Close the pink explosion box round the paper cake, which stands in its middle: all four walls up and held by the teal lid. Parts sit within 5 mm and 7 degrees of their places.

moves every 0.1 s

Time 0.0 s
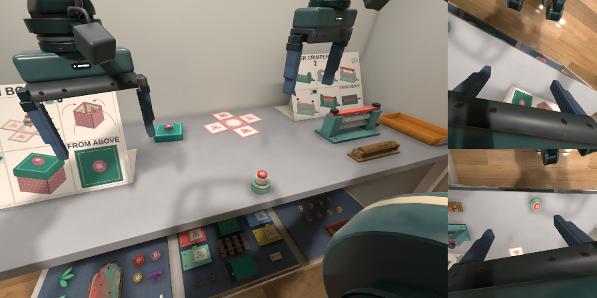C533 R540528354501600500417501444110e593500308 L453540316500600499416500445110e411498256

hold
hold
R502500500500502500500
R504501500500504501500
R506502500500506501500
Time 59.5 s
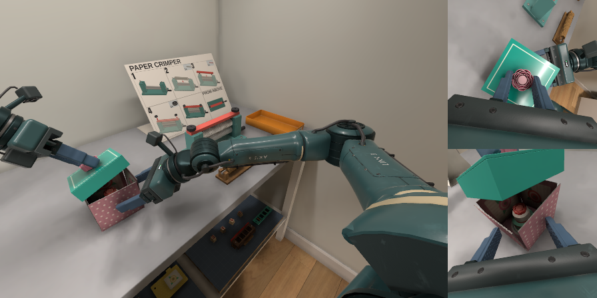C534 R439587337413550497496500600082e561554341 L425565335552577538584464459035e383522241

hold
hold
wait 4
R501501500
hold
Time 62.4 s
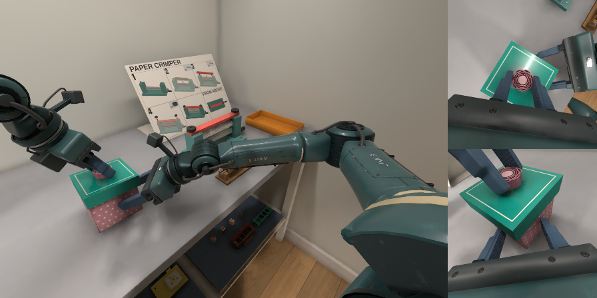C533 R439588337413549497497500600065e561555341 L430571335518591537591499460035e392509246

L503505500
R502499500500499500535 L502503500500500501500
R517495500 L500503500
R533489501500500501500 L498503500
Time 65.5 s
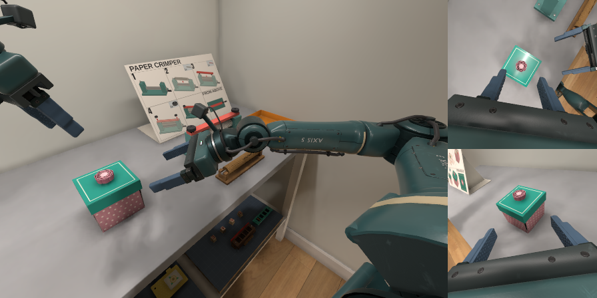C533 R461570338409542497497500600100e585548332 L427539328515592537591502459058e395497237

hold
hold
hold
hold
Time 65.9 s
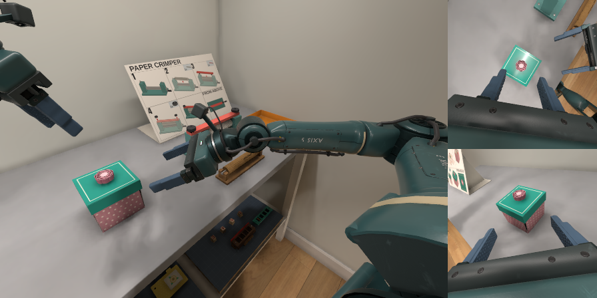C533 R461570338409542497497500600100e585548332 L427539328515592537591502459058e395496237

hold
hold
hold
hold
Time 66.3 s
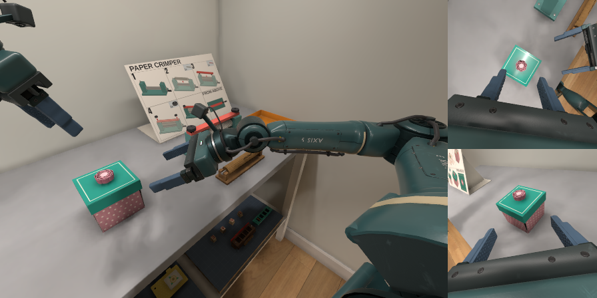C533 R461570338409542497497500600100e585548332 L427540328515592537591502459058e395497237

done
